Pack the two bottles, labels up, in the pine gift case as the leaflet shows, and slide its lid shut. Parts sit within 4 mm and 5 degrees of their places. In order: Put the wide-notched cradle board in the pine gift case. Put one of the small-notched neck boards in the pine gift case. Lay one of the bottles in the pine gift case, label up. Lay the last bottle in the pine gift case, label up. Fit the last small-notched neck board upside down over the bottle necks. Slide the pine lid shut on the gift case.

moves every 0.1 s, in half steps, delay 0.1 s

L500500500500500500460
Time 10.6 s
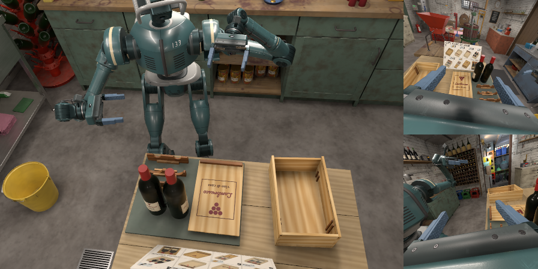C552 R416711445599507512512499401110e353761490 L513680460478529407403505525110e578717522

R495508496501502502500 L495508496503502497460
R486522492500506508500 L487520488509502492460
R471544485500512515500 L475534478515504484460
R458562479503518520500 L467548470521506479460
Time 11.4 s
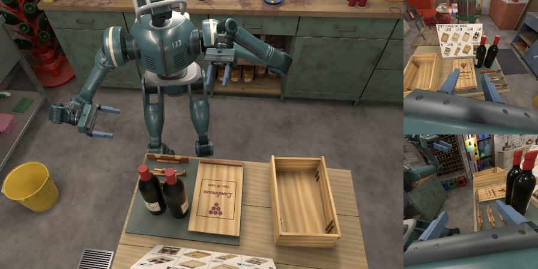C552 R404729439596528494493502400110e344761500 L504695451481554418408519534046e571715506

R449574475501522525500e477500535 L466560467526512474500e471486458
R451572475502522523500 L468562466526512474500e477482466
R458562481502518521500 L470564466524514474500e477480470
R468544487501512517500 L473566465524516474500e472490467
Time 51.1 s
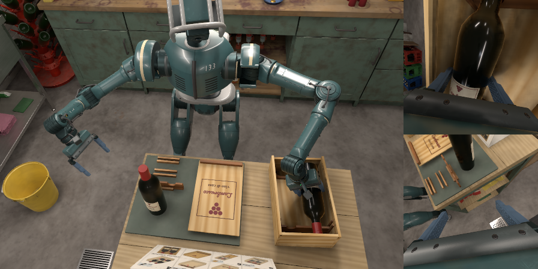C552 R387751410551582474455500411110e361742490 L596780391547588499412547504080e606709452

L487474500
L481464501
L479460500500500500480
L473448500499502502500
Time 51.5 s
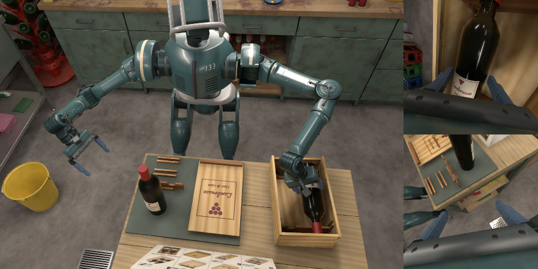C552 R387751410551582474455500411110e361742490 L593774391547588499412547504078e606707452

L463436498499506502500
L452426492494516505500
L442422485491524510500
L438422484490530512500
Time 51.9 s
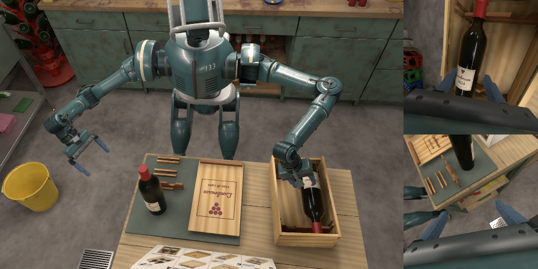C552 R387751410551582474455500411110e361742490 L584761390544589493411545510060e605704452

L436422483488534511500e499470504
L436424483488534511500
L436424483490534514500
L435426481490534514500
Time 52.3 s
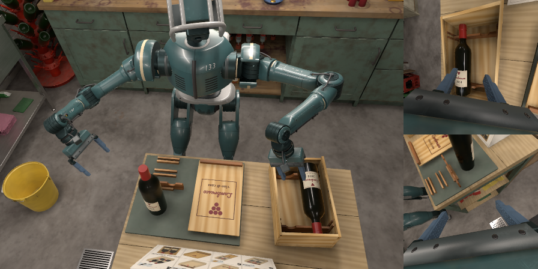C552 R387751410551582474455500411110e361742491 L569742386530592473412537530060e605697452

L430426482490534512500
L426428483490534512500
L424432482492536512500
L420436481495536511500
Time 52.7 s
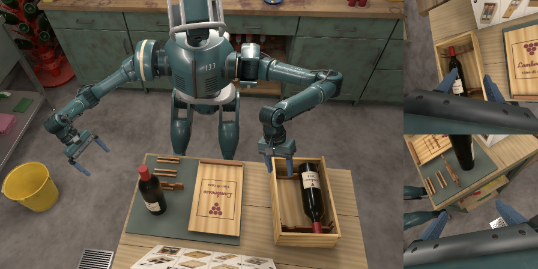C552 R387751410551582474455500411110e361742491 L554727382513591461419533549060e601693450

L416440482497536510500
L411446482498536508500e464470473
L409450482500538508500e456466471
L404454480502538507500e448474464
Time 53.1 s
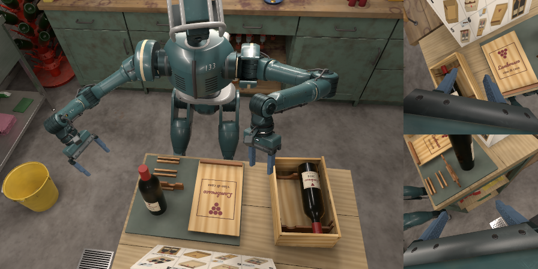C552 R387751410551582474455500411110e361742491 L537716378498591458432530567060e596688445

L403462482503538505500e441480460
L401470483505536506500
L400474485507536506500
L401482488507536506500
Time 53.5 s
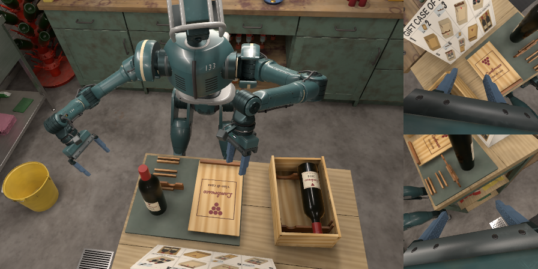C552 R387751410551582474455500411110e361742490 L516708374483591463451525584060e583683437

L402488492507538506500
L403494497508536509500
L402498501510536509500
L405504504509536511500
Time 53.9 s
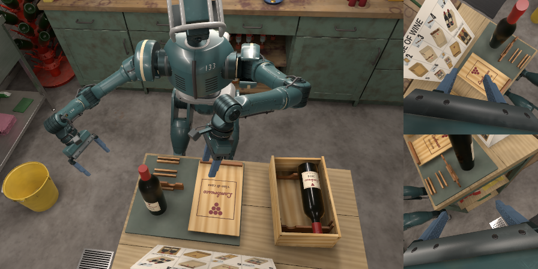C552 R387751410551582474455500411110e361742490 L493705373469592476477517596060e564683428

L406508508511536512500
L409512511511534514500
L411514513511534514500
L414516515511532514500
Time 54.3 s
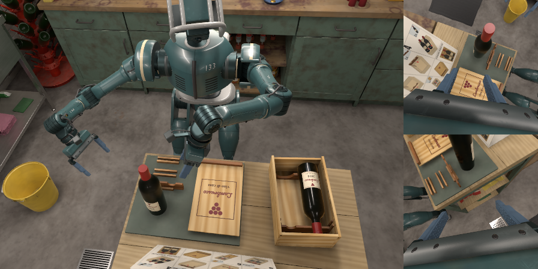C552 R387751410551582474455500411110e361742490 L476707375458590491499509600060e553685424

L414520517513534514500
L415522519513532514500
L422522519511530514500
L439516516509524511500
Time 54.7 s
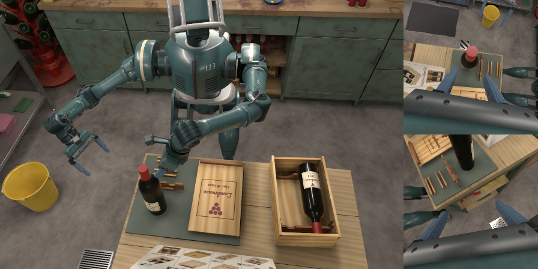C552 R387751410551582474455500411110e361742490 L458711378449585510522502597060e536690423

L457512510506516508500
L479506506503508505500
hold
hold
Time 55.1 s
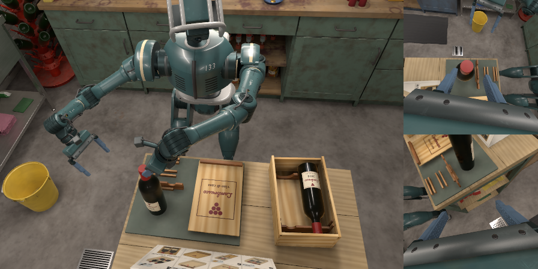C552 R387751410551582474455500411110e361742490 L450713380446582519533500595060e525692424

L501500498
hold
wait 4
L501498498
hold
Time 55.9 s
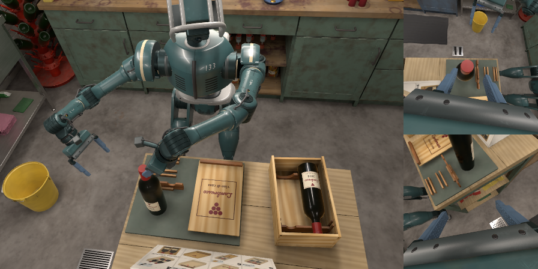C552 R387751410551582474455500411110e361742490 L450713380446582518532500595060e525692424

hold
hold
L486514498500502500500
L474528497500506500500
